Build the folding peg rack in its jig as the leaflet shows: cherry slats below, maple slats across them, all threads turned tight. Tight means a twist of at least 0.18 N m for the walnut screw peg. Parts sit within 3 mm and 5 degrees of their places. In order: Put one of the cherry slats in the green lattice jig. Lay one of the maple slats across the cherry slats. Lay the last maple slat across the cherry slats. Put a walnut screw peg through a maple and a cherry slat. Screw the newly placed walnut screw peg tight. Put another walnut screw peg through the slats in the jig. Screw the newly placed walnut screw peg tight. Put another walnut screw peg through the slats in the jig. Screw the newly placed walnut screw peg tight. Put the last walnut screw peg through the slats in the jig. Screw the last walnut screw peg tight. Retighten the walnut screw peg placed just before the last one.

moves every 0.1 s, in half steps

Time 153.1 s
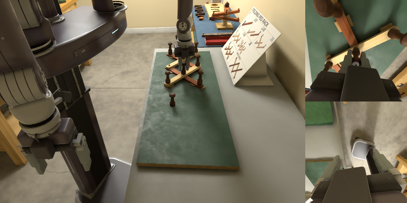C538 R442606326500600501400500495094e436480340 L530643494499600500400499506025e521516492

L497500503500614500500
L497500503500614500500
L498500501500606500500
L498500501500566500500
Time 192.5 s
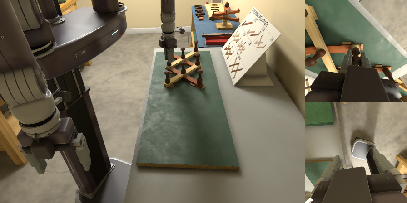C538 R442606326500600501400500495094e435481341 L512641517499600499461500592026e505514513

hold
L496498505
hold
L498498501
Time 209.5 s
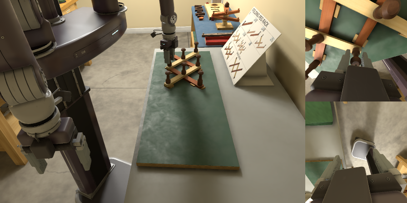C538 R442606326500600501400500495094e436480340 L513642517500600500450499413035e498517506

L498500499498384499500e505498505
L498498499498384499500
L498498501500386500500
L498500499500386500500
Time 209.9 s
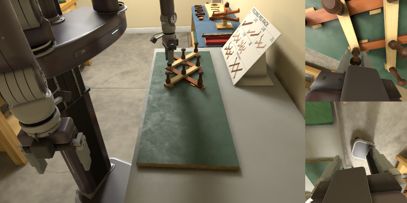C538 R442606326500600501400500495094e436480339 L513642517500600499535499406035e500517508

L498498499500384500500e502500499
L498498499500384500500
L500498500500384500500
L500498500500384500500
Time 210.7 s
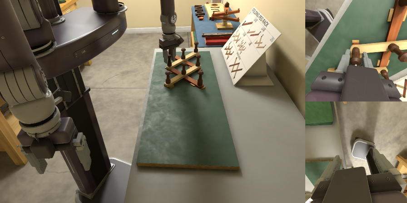C538 R442606326500600501400500495094e436480339 L513642517500600499584500553035e503516510

L498498499500384500500
L500500500500384500500
L500500500500386500500
L498498499500386500500
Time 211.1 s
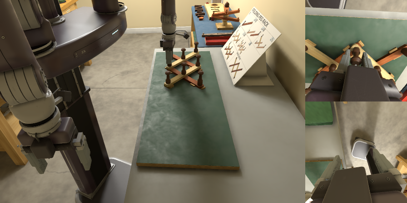C538 R442606326500600501400500495094e436480339 L513642517500600499511501599035e506515512

L498498501500394500500
L498498499500434500500
hold
hold
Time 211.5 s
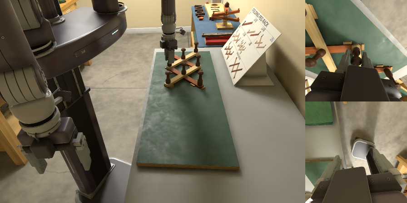C538 R442606326500600501400500495094e436480339 L513642517500600499461500592035e506515512

hold
L498498499500550500465
L498498501500598500500
L498500499500614500500
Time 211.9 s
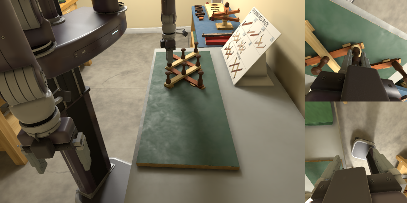C538 R442606326500600501400500495094e436480339 L513642517499600500497500600025e506515512

L498500499500614500500
L498500499500606500500
L499500502500594500500
Re499500502 L500500500500594500500e509500507
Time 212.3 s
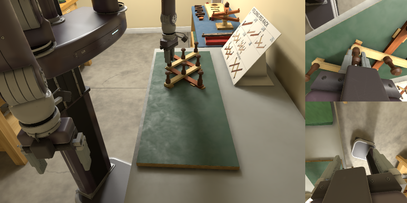C538 R442606326500600501400500495094e436480339 L513642517499600500570501571025e506515512

L500500500501604498500
L500500500500612500500
L499498502500614500500
L499500502501614498500
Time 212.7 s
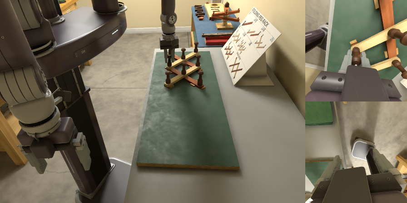C538 R442606326500600501400500495094e436480340 L513642517500600500600500495025e506515512

L500500500500614500500
L500500500500614500500
L502500501501614498500
L502500501500614500500
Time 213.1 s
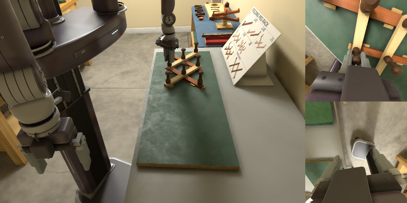C538 R442606326500600501400500495094e436480340 L513642517500600500560500420025e506515512

L502500501500614500500
L502500501500614500500
L502500501500616500500
L502500501501616498500
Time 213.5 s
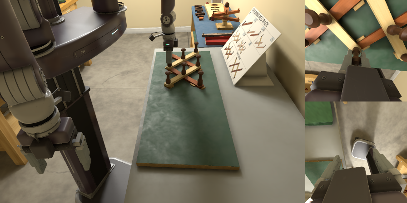C538 R442606326500600501400500495094e436480340 L513642517499600499476499403025e506515512

L502500499501614498500
L501500498500614500500
L501500498500614500500
L501500498501614498500
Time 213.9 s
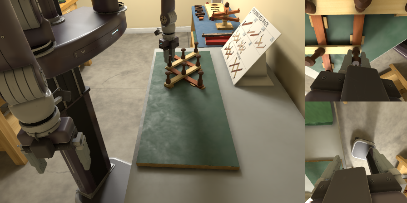C538 R442606326500600501400500495094e436480340 L513642517500600499409499458025e506515513

L501500498501614498500
L501500498501614498500
L501500498501614498500
L501498498501594498500
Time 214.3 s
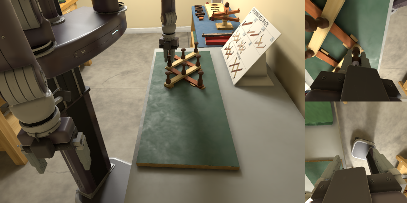C538 R442606326500600501400500495094e436480340 L513643517499600499410500543025e506515512

L501498498501548498500
hold
hold
L498498499500448500510
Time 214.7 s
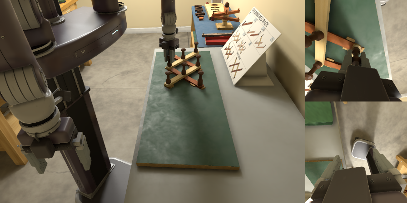C538 R442606326500600501400500495094e436480340 L513643517500600500421500561025e506515512

L498498499500400500500
L500500500500384500500
L500500500500382500500
L498498499500384500500
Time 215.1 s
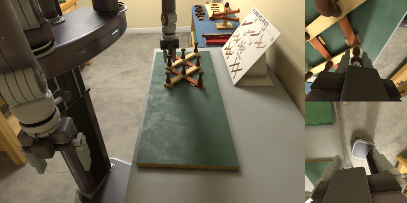C538 R442606326500600501400500495094e436480340 L513643517499600500401499484035e506516512

L498498499500386500500
L498498499500386500500
L498498499500386500500
L498498499500386500500
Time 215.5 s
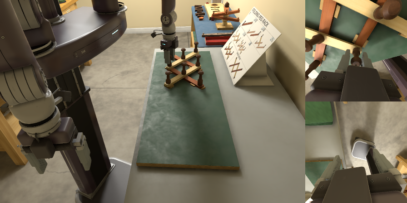C538 R442606326500600501400500495094e436480340 L513642517499600500450500413035e506515512

L498500499498386499500
L498500499498386499500
L498498501500384500500
L498498499500386500500
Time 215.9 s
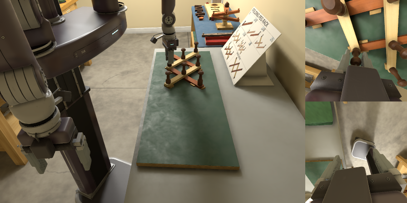C538 R442606326500600501400500495094e436480340 L513643517500600499536500407035e506515513

L498498499500386500500
L498500499500386500500
L498500499500388500500
L498498499500404500500
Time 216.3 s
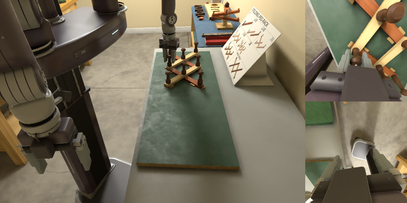C538 R442606326500600501400500495094e436480340 L513643517499600500595500468035e506516513

L498498499500422500500
Re501500498 L498498501500426500500e490502493
L498498499501414498500
L498498499501398498500
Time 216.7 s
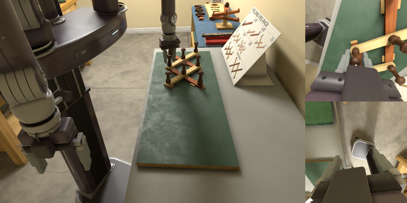C538 R442606326500600501400500495094e436480339 L513643517499600499598501522035e505516512

L498498499500388500500
L498500499498386499500
L500500500500386500500
L499498502500386500500
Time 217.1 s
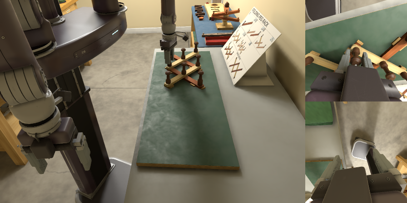C538 R442606326500600501400500495094e436480339 L513643517500600500537500593035e506516512

L498498499500386500500
L498498499500388500500
L498498499500426500500
L498500499500472500500
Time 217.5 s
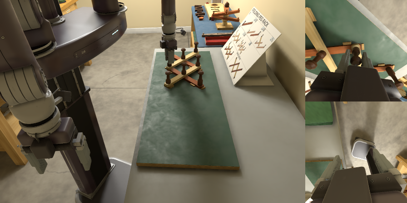C538 R442606326500600501400500495094e436480339 L513643517500600500463500593035e506515512

hold
hold
L498498499500546500465
L498498499500588500500
